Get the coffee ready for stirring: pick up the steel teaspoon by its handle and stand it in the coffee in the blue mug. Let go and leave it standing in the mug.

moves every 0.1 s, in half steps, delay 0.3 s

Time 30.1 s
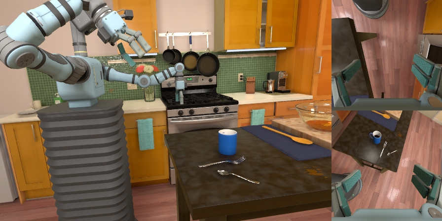C512 R480494405559580508542477412120e403484379 L522558566500600500493500600120e464519562

hold
R500504500e500506500 L500504500
R500518500e500518500 L500518500e500518500
R500534500e500536500 L500534500e500536500
R498550500e519570496 L500550500e500548500
R498558500e547600495 L500556500e498552500
R500554500e530580497 L500552500e500550500
R500550498e510556499 L502546500e500546500
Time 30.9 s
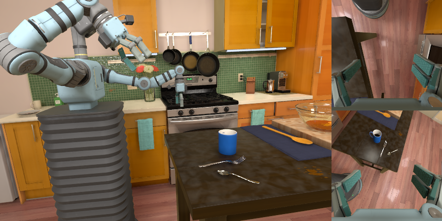C512 R480499405559580508542477412120e403488379 L521563566500600500493500600120e464522562

R496546500e498542500 L500542500e500544500
R496542502e488532501 L498540500e500544500
R496532500e453490505 L498530500e502538500
R498514500e457476506 L500514502
Re483486504
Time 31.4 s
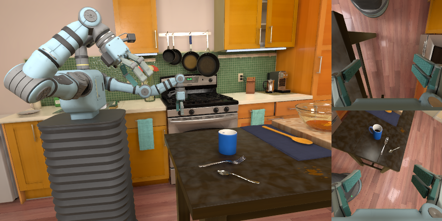C512 R480513405559580508542478412120e409507378 L522577566500600500493500600120e464535562

hold
R502500500
hold
R502502500
R508504501506504501500
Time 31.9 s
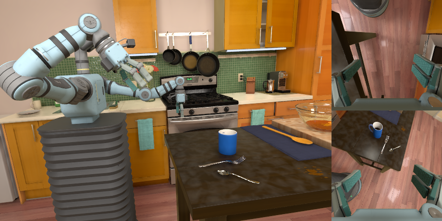C512 R479515405559580507542477412120e402505379 L522579566500600500493500600120e464540562

R518506500514508501500
R528510497522512504500
R537514494530516505500
R543518492534520505500
R545520490534520503500
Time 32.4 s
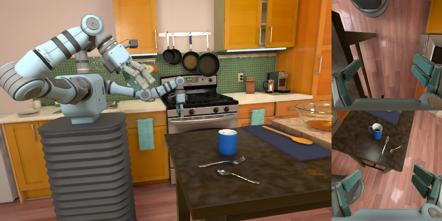C512 R482517405558580511539484410120e403505379 L522579566500600500493500600120e464540562

R545520490534522503500
R543520490534522501500
R543520492536522504500
R543520492536522504500
R541522492534522503500
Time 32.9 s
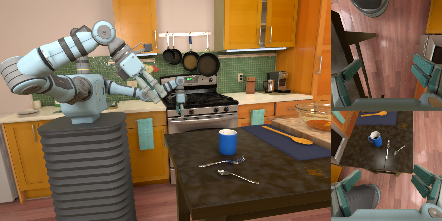C512 R493522403557578525523514404120e405501380 L522580566500600500493500600120e464540562

R541522492534522501500
R541524492534522501500
R539524490534524501500
R539524490536524502500
R537524492534524501500
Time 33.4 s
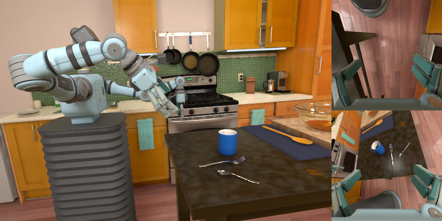C512 R503528401560570538505544410120e409500380 L522580566500600500493500600120e464540562

R535524491532524501500
R533524491534524501500
R531524491534524501500
R531526491534524501500
R529526493534524503500
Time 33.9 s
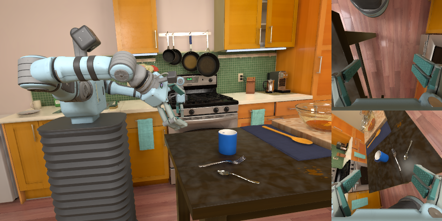C512 R513535399567559545487569429120e414501381 L522580566500600500493500600120e464540562

R527526493534524503500
R523526494532524501500
R521526494532526501500
R519526494532526501500
R517524496532526501500
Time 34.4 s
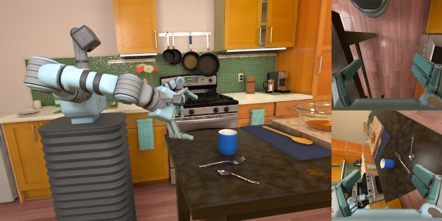C512 R520541397575546547473586457120e418502382 L522580566500600500493500600120e464540562

R513524495532528501500
R510524497532528501500
R508524499532528503500
R504524498530528503488
R500524500530528503500
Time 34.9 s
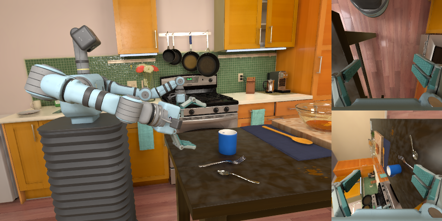C512 R524548396585535540466594491120e419507381 L522580566500600500493500600120e464540562

R500524502530528503477e481542492
R500520500526526503500e486534497
R498518498522524504500
R498518502520520504488
R499516506520518502500
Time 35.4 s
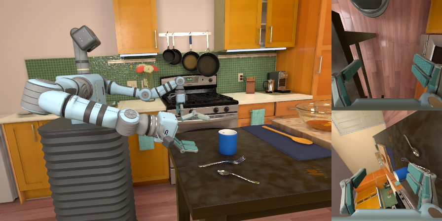C512 R525554395592528526466591525095e415516379 L522580566500600500493500600120e464540562

R502512504518518502500e491552507
R502508500518518502487e498528504
R502514498522522502500
R504512500526526503482
R506520501530528505500
